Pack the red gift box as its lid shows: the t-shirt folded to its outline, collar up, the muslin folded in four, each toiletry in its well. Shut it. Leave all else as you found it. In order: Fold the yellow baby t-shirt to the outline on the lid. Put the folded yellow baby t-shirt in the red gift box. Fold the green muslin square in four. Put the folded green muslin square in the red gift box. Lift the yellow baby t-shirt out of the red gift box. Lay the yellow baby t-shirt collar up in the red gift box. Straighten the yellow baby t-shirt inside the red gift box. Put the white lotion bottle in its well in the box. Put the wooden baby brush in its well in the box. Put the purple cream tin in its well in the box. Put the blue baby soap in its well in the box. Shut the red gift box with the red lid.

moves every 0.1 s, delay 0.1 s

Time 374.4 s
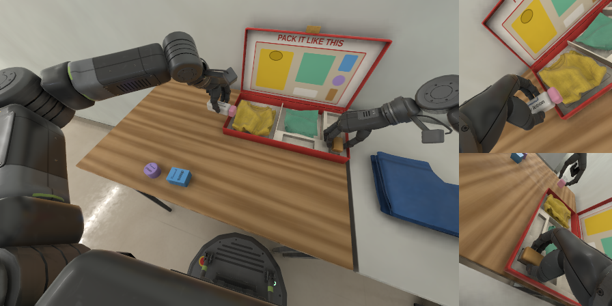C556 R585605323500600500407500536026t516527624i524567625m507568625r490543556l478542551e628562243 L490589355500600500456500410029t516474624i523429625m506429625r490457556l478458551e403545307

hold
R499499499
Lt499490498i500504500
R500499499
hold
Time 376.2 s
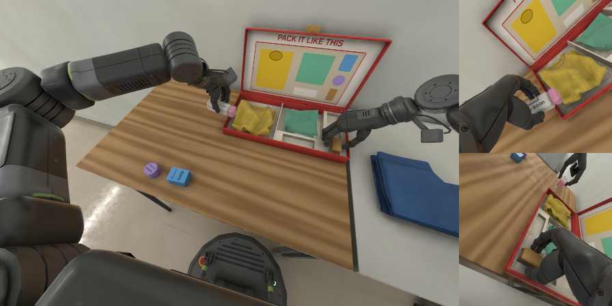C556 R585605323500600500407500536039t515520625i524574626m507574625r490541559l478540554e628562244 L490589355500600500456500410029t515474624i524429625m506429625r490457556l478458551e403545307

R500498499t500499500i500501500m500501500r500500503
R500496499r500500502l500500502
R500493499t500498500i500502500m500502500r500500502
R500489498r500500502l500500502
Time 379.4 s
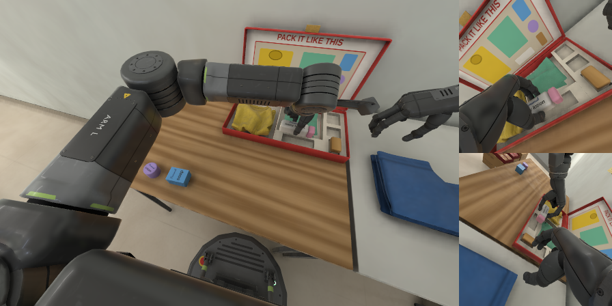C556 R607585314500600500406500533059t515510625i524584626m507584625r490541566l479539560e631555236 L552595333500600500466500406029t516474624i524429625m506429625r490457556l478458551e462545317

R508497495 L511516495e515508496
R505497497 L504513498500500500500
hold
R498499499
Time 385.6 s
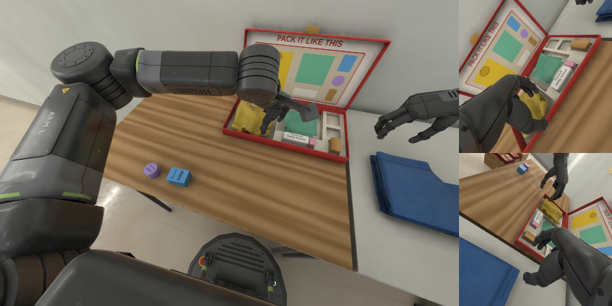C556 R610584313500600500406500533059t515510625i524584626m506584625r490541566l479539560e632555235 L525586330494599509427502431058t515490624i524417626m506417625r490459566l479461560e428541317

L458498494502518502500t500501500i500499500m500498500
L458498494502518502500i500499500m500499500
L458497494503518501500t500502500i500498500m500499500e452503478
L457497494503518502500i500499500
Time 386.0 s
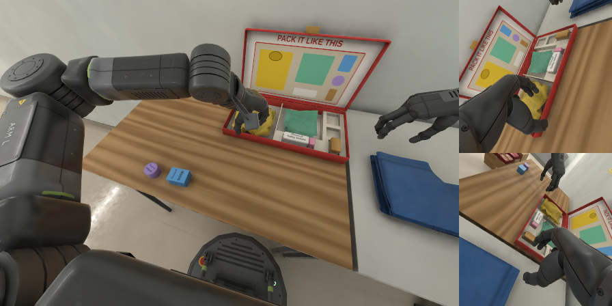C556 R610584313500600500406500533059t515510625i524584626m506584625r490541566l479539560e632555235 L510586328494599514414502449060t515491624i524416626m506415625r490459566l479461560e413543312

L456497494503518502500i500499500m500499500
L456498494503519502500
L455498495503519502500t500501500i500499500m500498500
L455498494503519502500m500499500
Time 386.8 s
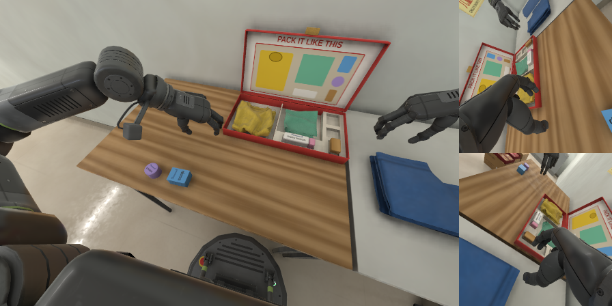C556 R610585314500600500406500533059t515510625i524584626m506584625r490541566l479539560e632555235 L476585323501597526400501499064t515493624i524414626m506413625r490459566l479461560e379549286

L466505486504518499500t500501500i500499500
L466505486503518499500
L467504487503518499500t500501500i500499500m500499500
L468504487503517500500
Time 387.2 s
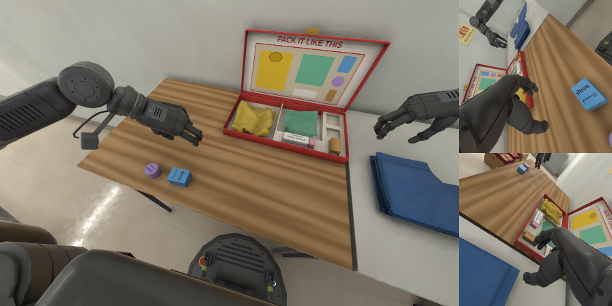C556 R610585314500600500406500533059t515510625i524584626m506584625r490541566l479539560e632555236 L462588318510595529403502525065t515493624i524413626m506413625r490459566l479461560e371551271

L469505487503517500500t500501500
L470505488503516500500
L471504488503516499500t500501500i500499500
L472504488503515499500
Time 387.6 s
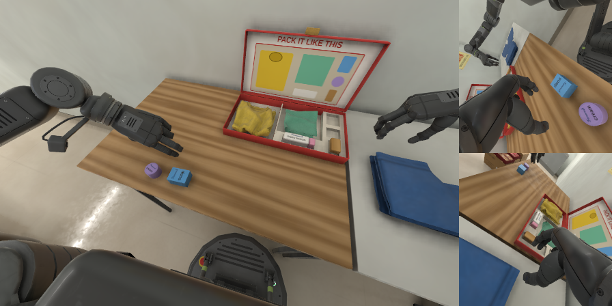C556 R610585314500600500406500533059t515510625i524584626m506584625r490541566l479539560e632555236 L450590313518594530412501547067t515494624i524412626m506412625r490459566l479461560e367551260

L473506489503514499500e495503483
L476511490502513500500
L478515492502511500500
L481519492501510499500
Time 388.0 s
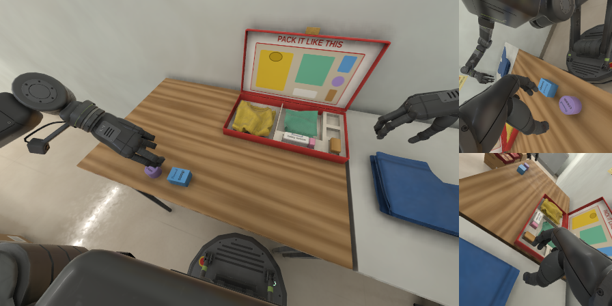C556 R610584314500600500406500533059t515510625i524584626m506584625r490541566l479539560e632555236 L439592309525592530423501564068t515495624i524412626m506412625r490459566l479461560e365551251

L486517494501507499500
L493509496
hold
hold
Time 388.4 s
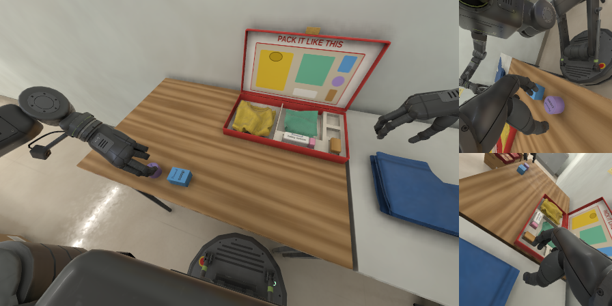C556 R610584314500600500406500533059t515510625i524584626m506584625r490541566l479539560e632555236 L433599306530591528430501571068t515495624i524412626m506412625r490459566l479461560e364551248

hold
L500499500
L500499500500501500500
L500499501
hold
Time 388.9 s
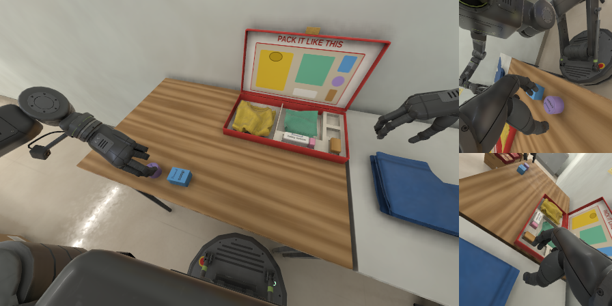C556 R610584314500600500406500533059t515510625i524584626m506584625r490541566l479539560e632555236 L433599306529591528430500572068t515495624i524412626m506412625r490459566l479461560e364551248

hold
hold
L500504499t500498500i500501500m500501500
L501509499t500493500i499503500m500504500r500500498l500500498
L501512499t500499500i499500500m500501500r500501500l500500501
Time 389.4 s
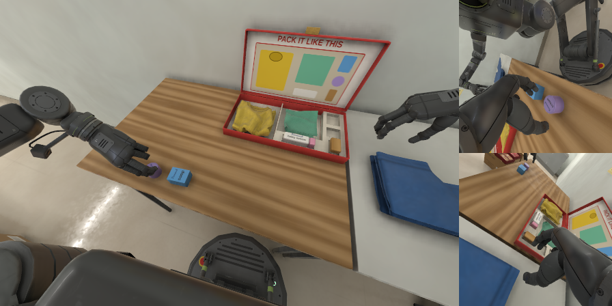C556 R610584314500600500406500533059t515510625i524584626m506584625r490541566l479539560e632555236 L433599306530591528430500572067t515494624i524412626m506412625r490459566l479461560e364551249

L501513498t500495500i500502500m500503500r500500499l500500499
L500514498t500501500m500501500r500500501l500500501
L500514498500499501500t500498500i500501500
L500513498t500493500i500503500m500504500r500500499l500500499
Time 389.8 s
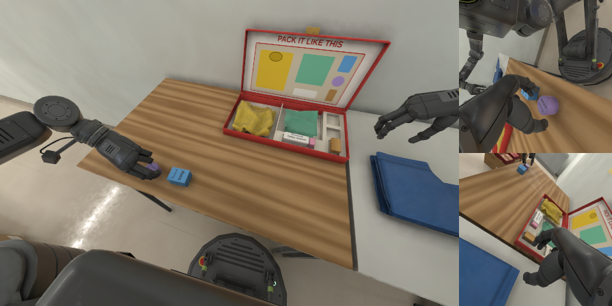C556 R610584314500600500406500533059t515510625i524584626m506584625r490541566l479539560e632555236 L434605306530591528431500572060t515490625i524414626m506415625r490460565l479461559e364551249

L501511498t499500500i500499500m500501500r500500501l501500500
Lt500496500i500502500m500503500r500500499
L500501499t500503500m500499500r500500501l500500501
hold
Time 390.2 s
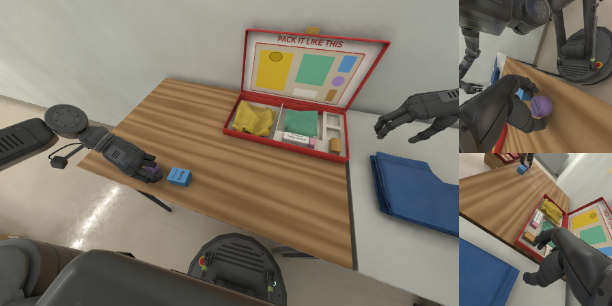C556 R610584314500600500406500533059t515510625i524584626m506584625r490541566l479539560e632555236 L434610306529592528430500571056t515487625i524415626m506417625r490460566l479461559e365551249

Lt500500499i500504500m500502500
Lt500496500i500501500
Lt500498500i500501500m500502500
Lt500497500i500501500m500501500
Lt500494499i500504499m500503499r500500498l501500498
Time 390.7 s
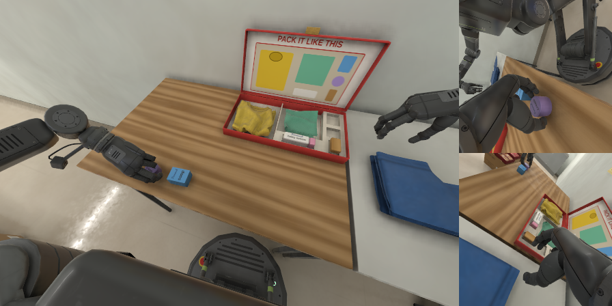C556 R610584314500600500406500533059t515510625i524584626m506584625r490541566l479539560e632555236 L434610306529592528430500571052t515486624i524418626m506419625r490460566l478461560e364551249

Lt500498500i500505500m500503500r499500500l501500500
Lt500498500i500502500m500502500r499500500
Lt500494500i500503500m500504500r500500499l500500499
Lt500496500i500504500m500504500r500500501l500500501
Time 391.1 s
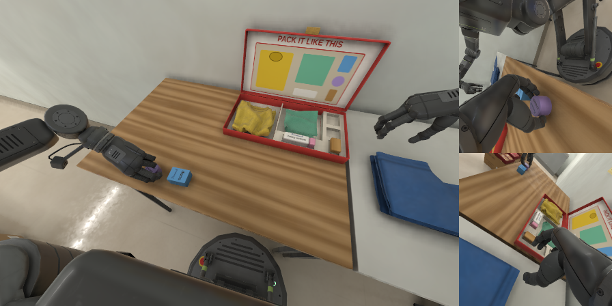C556 R610584314500600500406500533059t515510625i524584626m506584625r490541566l479539560e632555236 L434610306529592528430500571045t515483624i524422625m506422625r489460566l479461559e364551249

Li500505500m500505500
Lt500502500i500505500m500505500r500500501l500500501
Lt500497500i500501500m500501500
Lt501491499i500501500m500501500r500500497l500500498
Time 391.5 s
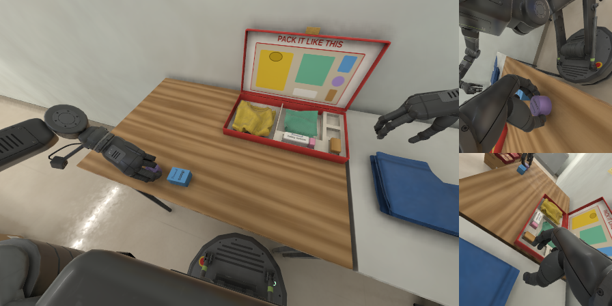C556 R610584314500600500406500533059t515510625i524584626m506584625r490541566l479539560e632555236 L434610306529592528430500571040t515481624i524426625m506427625r490460566l478461560e364551249

Lt501486498i500502500m500502499l501500497
Lt501488498i499503499r500500497
Lt500488498i499507499m500506498r500500497l501499497
Lm500507498r500500497
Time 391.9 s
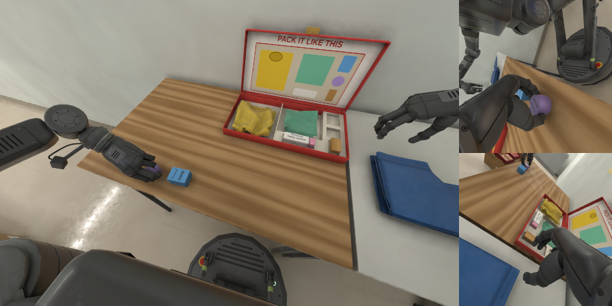C556 R610584314500600500406500533059t515510625i524584626m506584625r490541566l479539560e632555236 L434610306529592528430500571037t515478624i524424625m506425625r490460563l479461557e364551249

Lr500500497l501499498
Lt501489498r500500497l500500498
L500497500
R501499498 L500488500r500499497l500500498
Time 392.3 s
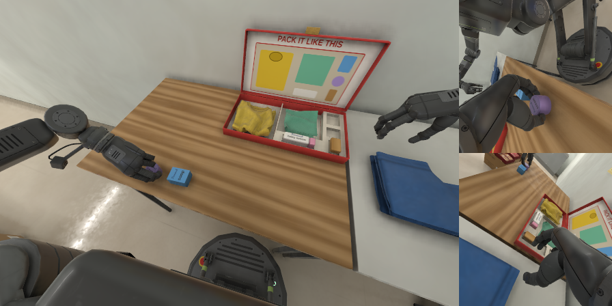C556 R610584314500600500406500533059t515510625i524584626m506584625r490541566l479539560e632555236 L434610306529592528430500571037t515478624i524425626m506426625r490460560l479460554e364551249

R502499497 L501478501
R503499496 L507474503501499500500
R503499496 L514475506501498500500r500499499l500499498
R503498497 L522480509500497500500
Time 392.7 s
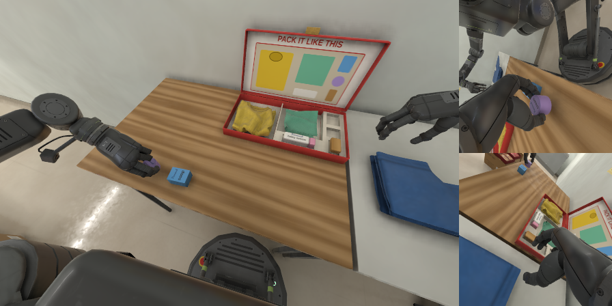C556 R611584313500600500406500533059t515510625i524584626m506584625r490541566l479539560e633555235 L435602307528591529429499571037t515478624i524425626m506426625r490459557l479460552e365551249

R502498497500499500500t500499500i500501500m500501500 L527483511500496499500
R503499496 L531484513500495499500r500499499l500499500
R503499496 L532484513500494500500
R503499495 L534483513500494500500
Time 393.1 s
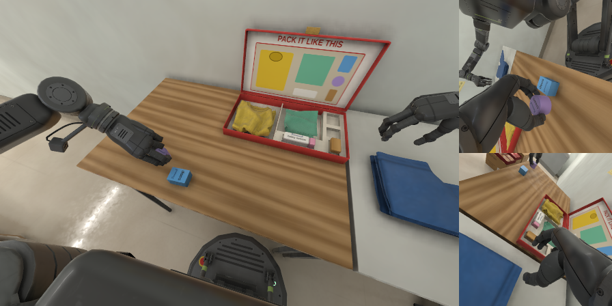C556 R612584311500600500405500532061t515509625i524585626m506585625r490541566l479539560e633555234 L446595312527591530425500566037t515478624i524425626m506426625r490458556l478459551e366551258

R503498495 L535483514501494499500
R504498495 L536484514501495499500
R504498495500499500500 L537485513501495500500
R503499496 L540490511500495500500e519495536
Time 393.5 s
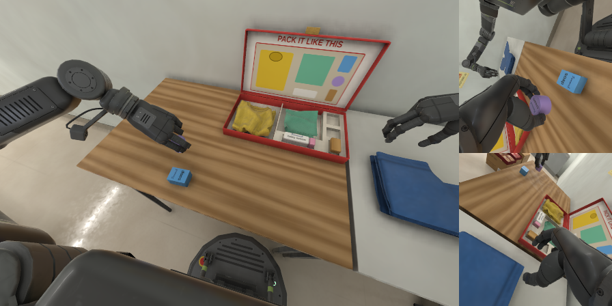C556 R614584310500600500405500532061t515509625i524585626m506585625r490541566l479539560e633555232 L461588318524591533420500560037t515478624i524425626m506426625r490458556l478458551e371551271

R503499495 L542495509500495499500e521494535
R503498495 L544498509500495499500
R504498494t500499500 L545499509501495500500
R503497495500499500500 L546498509501495500500
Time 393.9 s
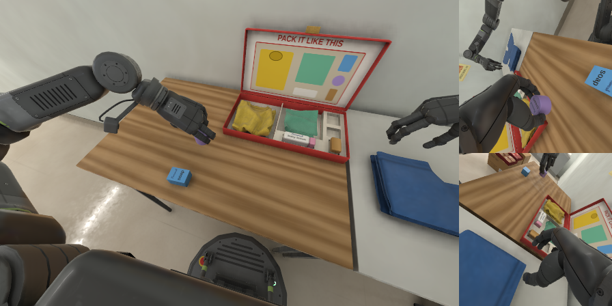C556 R615583308500600500405500531061t515509625i524585626m506585625r490541566l479539560e633555231 L479586322522591534416500554037t515478624i524425626m506426625r490458556l478458551e379549286

R503498494 L545498509501495499500
R503498495 L545498509500495499500e534492531
R503498495 L546498509500495499500
R503498495 L546497509501495500500
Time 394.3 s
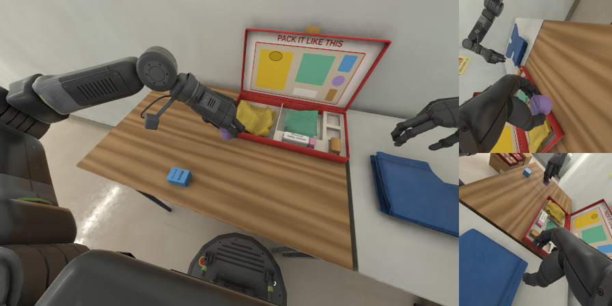C556 R617583306500600500405500530062t515508625i524585626m506585625r490541566l479539560e634555229 L498586326519591536412500548037t515478624i524425626m506426625r490458556l478458551e393547300

R503499494500499500500i500501500m500501500 L547498509501495500500
R503498495 L546498510500495500500
R503498495 L545498509500495499500e542492519
R503498495 L545498509501495499500e542491516
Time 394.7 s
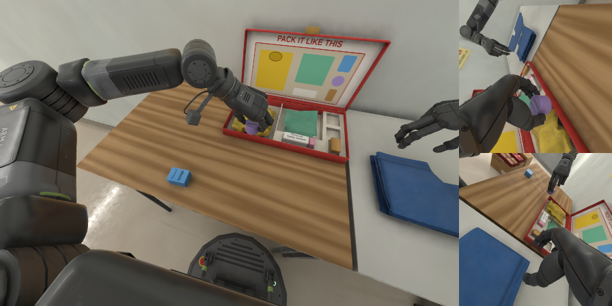C556 R618583304500600500404500530062t515508625i524585626m506585625r490541566l479539560e634555228 L517586331516592537409499541037t515478624i524425626m506426625r490458556l478458551e410544311

R503498494 L545498509501495499500e545492514
R502498494 L545498509500496500500e546496512
R502498495500499500500 L544499508500496500500e546496509
R503498496 L543501506501497499500e545498506
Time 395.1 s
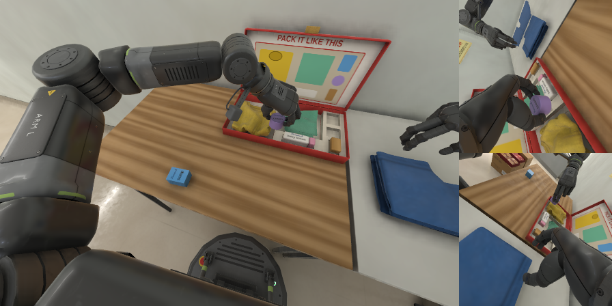C556 R619583302500600500404500529062t515508625i524585626m506586625r490541566l479539560e634554226 L536585334514592538407499536037t515478624i524425626m506426625r490458556l478458551e428541317

R503497495 L543503504501497499500
R502498495 L542504502
R502498495t500499500m500501500 L542505502501498499500
R502498496500499500500 L540504502501498499500
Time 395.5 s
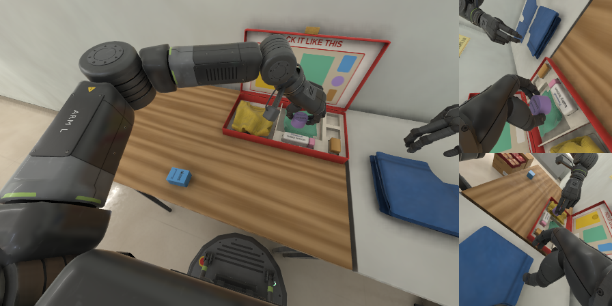C556 R621583301500600500404500529062t515508625i524585626m506586625r490541566l479539560e634554225 L554588337513591538405500532037t515478624i524425626m506426625r490458556l478458551e446541319

R502498495 L540504502e542501494
R502498495 L538503502500498500500e542502492
R502498495 L537503502e542505490
R501498496 L535504502500498499500
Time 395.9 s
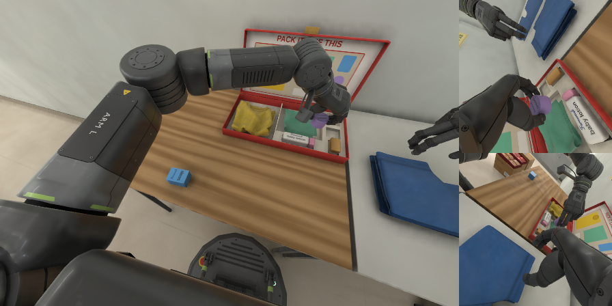C556 R622582299500600500404500528063t515508625i524585626m507586625r490541566l479539560e634554224 L571590338511591539404499529037t515478624i524425626m506426625r490458556l478458551e464542317

R501497497i500501500 L534504502
R501498496 L529510501501499499500
R502498496 L523515501
R501498496500499500500 L519520501
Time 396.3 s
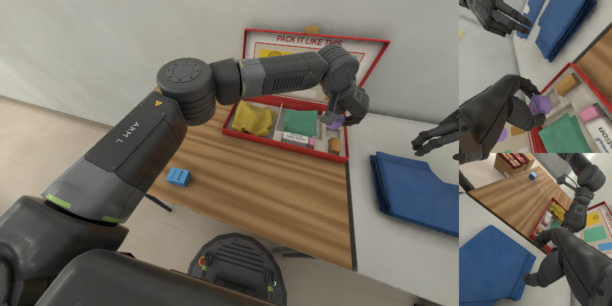C556 R623582298500600500404500528064t515507625i524586626m507586625r490541566l479539560e634554223 L584593339511591539404500528037t515478624i524425626m506426625r490458556l478458551e479546312

R501498497 L516519501
L509513499
hold
R498498499
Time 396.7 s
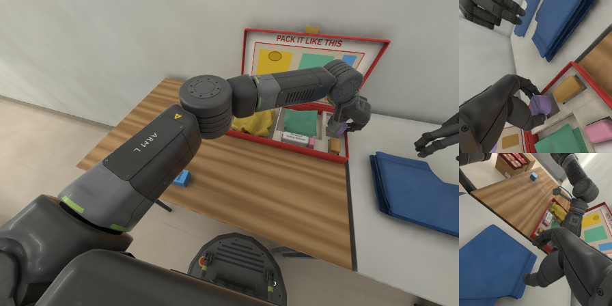C556 R624582297499600500404499527064t515507625i524586626m507586625r490541566l479539560e634554222 L590600339511591539404500528037t515478624i524425626m506426625r490458556l478458551e487552308

hold
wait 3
L498498499
hold
hold
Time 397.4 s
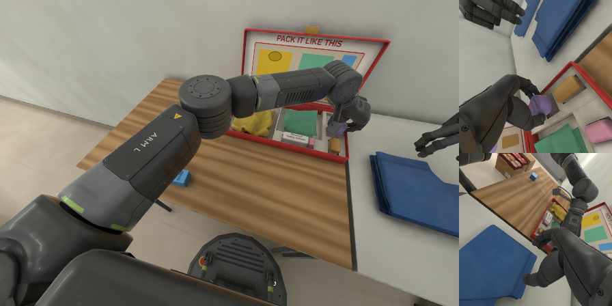C556 R624582297499600500404499527064t515507625i524586626m507586625r490541566l479539560e634554222 L590600339512591540404500528037t515478624i524425626m506426625r490458556l478458551e487552308

L498498499
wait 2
L499499500
L498501501500499500500
L498503501
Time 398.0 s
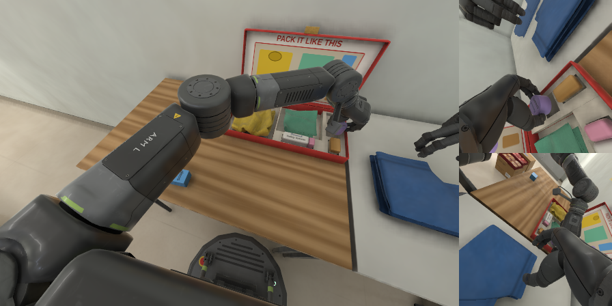C556 R624582297499600500404500527064t515507625i524586626m507586625r490541566l479539560e634554222 L590600339511591540404500527037t515478624i524425626m506426625r490458556l478458551e487552308

L498504500
L499503500
L499503499
L499502499
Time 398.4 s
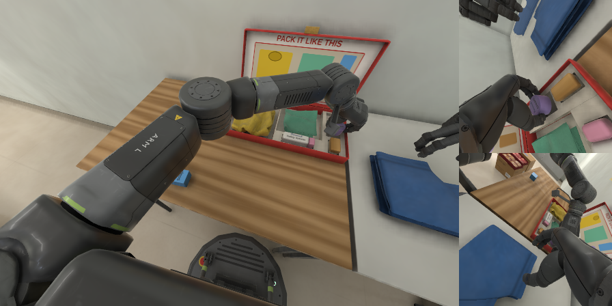C556 R624582297499600500404500527064t515507625i524586626m507586625r490541566l479539560e634554222 L590602340511591540404500527037t515478624i524425626m506426625r490458556l478458551e487553308

L499503498
L498503499
L498504499
L498503499t502488498m500505500r499499499
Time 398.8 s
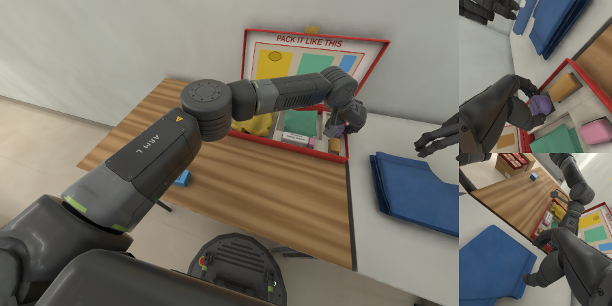C556 R624582297499600500404500527064t515507625i524586626m507586625r490541566l479539560e634554222 L590604340511591540404500527037t515478624i524426626m506426625r490458556l478458551e487554308

L499504499
L499498500
L499496500
hold
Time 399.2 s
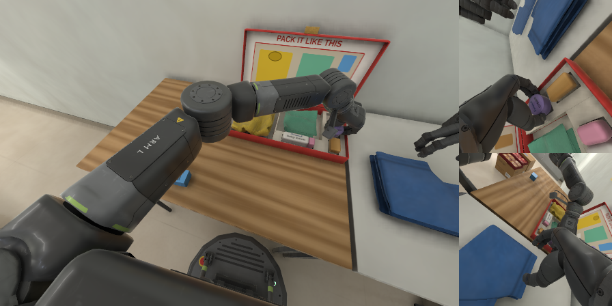C556 R624582297499600500404500527064t515507625i524586626m507586625r490541566l479539560e634554222 L590605340511591540404500527037t516478624i524425626m506426626r489457556l478458551e487555308

hold
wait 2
Lt500488498m500505498
L498498498
hold
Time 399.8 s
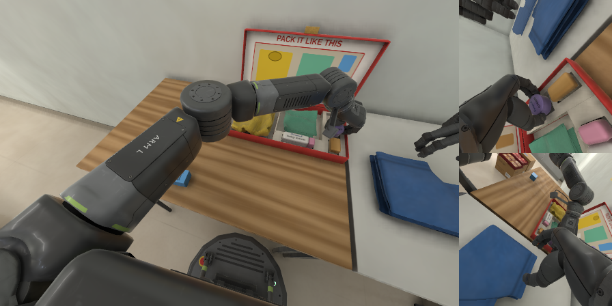C556 R624582297499600500404500527064t515507625i524586626m507586625r490541566l479539560e634554222 L590604340511591540404500527037t516478624i524425626m506426626r489457556l478458551e487554308

L498498498
L498498498
hold
hold
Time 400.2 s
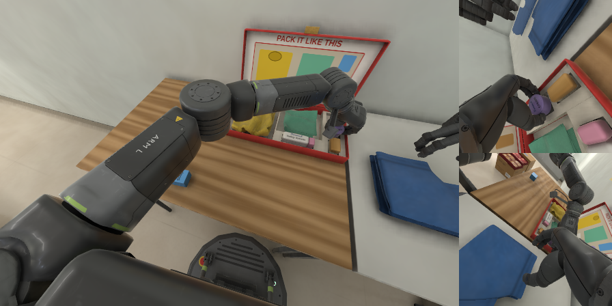C556 R624582297499600500404500527064t515507625i524586626m507586625r490541566l479539560e634554222 L589604339511591540404500527037t516478625i524425626m506426626r489457556l478458551e486554308

hold
L499499499499500500500t500494499i500503499m500503499
L499498499t501500500i500501500m500501500
Lt500501500i500499500m500499500
L498497500
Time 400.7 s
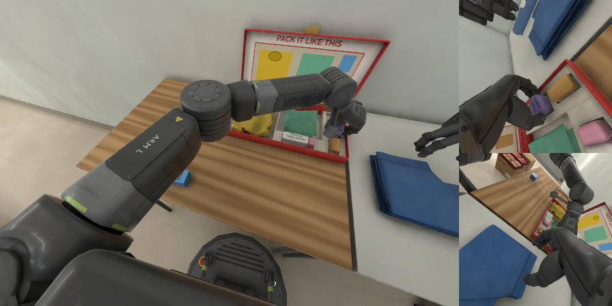C556 R624582297499600500404500527064t515507625i524586626m507586625r490541566l479539560e634554222 L589604339511592539404500527038t516479625i524425625m506426626r489457556l478458551e487554308

L497497500t499500500i500499500m500498500
L497496500m500499500
L498494499t500507500i500494500m500495500r500501501l500501501
L499492499t500504500i500497500m500498500r500501502
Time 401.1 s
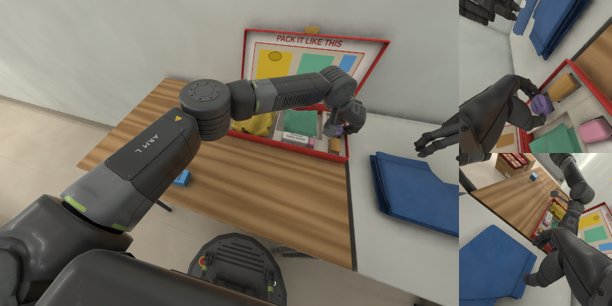C556 R624582297499600500404500527064t515507625i524586626m507586625r490541566l479539560e634554222 L589603339511592539404500527041t515480625i524423626m506424626r489457556l478458551e486554308

L499489499t500508500i500493500m500493500r501503503l501503503
L499485499t500502500i500499500m500499500r500501506l501502505
L498481499t500506500i500495500m500494500r500501504l501500504
L497479500i500498500l501500503
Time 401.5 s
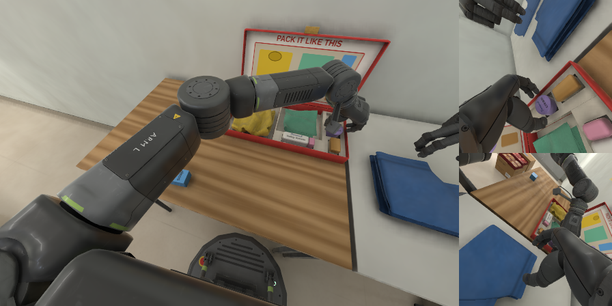C556 R624582297499600500404500527064t515507625i524586626m507586625r490541566l479539560e634554222 L589600339511592539404500527053t515487625i524417626m506419626r490460559l478461554e486552308

L497486500r500500502l501501502
L498493499l501501503
Lr500500502l500500502
Lr500500502
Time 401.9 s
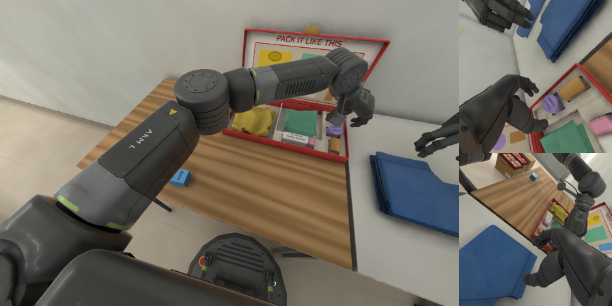C556 R624582297499600500404500527064t515507625i524586626m507586625r490541566l479539560e634554222 L589594340511592539404500527060t515491625i524416626m506415626r490459563l479461558e486549309

L499499499r500500502l500500501
L493495499
L483487500
L474479501e477485512
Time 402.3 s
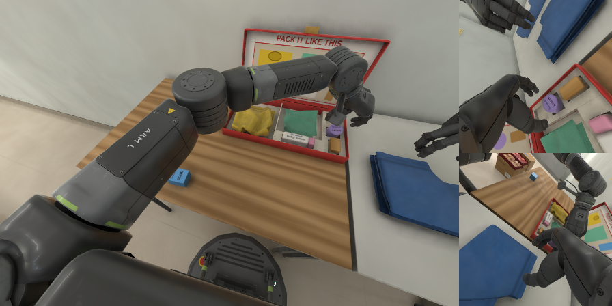C556 R624582297499600500404499527064t515507625i524586626m507586625r490541566l479539560e634554222 L587593339511592539404500527060t515491625i524416626m506415626r490459565l479461560e485549309

L470476500
L467479500499499500500
L463485500498497501500
L459490501497496501500t500499500m500502500
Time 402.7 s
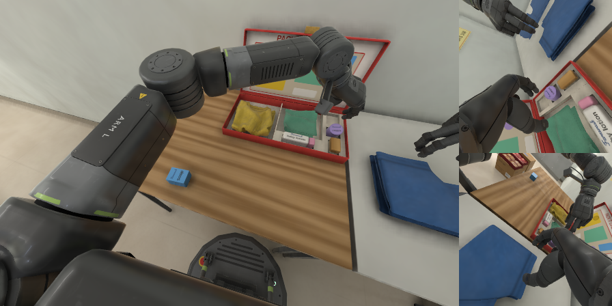C556 R624582297499600500404499527064t515507625i524586626m507586625r490541566l479539560e634554222 L575585340511592539403500526060t515491625i524416626m506415626r490459565l479461560e473543314

L456492502496495501500t500494500i499503500m500504499r500500499l500499498e460491508
L454494502496494501500t500499500i499500500m500501500r500500501l500499500
L453494502496494501500t500495499i500503499m500502499r500500499l500500499
R497499501 L451495502495494501500t499502500i500499500m500499500r500500501l501500501
